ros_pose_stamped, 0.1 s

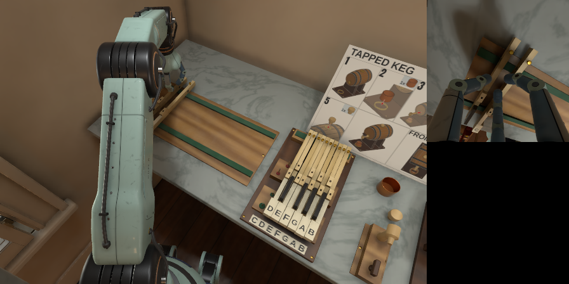R 616 122 58, 0 0 -100, -40 -92 0, 26, tips 0 -21 147, 19 10 146, -18 11 147. Base. Camera -52 -169 743, 54 12 -84, 17 -98 -2
pose: {position: {x: 0.6163, y: 0.1217, z: 0.0577}, orientation: {x: -0.979, y: 0.205, z: 0.002, w: 0.001}}
gripper: {position: 0.0265}
thumb: {thumb_x: 0.0000, thumb_y: -0.0214, thumb_z: 0.1466}
index: {index_x: 0.0186, index_y: 0.0103, index_z: 0.1462}
middle: {middle_x: -0.0182, middle_y: 0.0106, middle_z: 0.1467}
base: {forward: 0.0000, left: 0.0000, turn_left: 0.000}

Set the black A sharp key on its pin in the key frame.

pose: {position: {x: 0.6173, y: 0.1216, z: 0.0407}, orientation: {x: -0.979, y: 0.205, z: 0.002, w: 0.001}}
gripper: {position: 0.0266}
thumb: {thumb_x: 0.0000, thumb_y: -0.0219, thumb_z: 0.1468}
index: {index_x: 0.0184, index_y: 0.0107, index_z: 0.1464}
middle: {middle_x: -0.0182, middle_y: 0.0107, middle_z: 0.1470}
base: {forward: -0.0002, left: 0.0000, turn_left: 0.000}
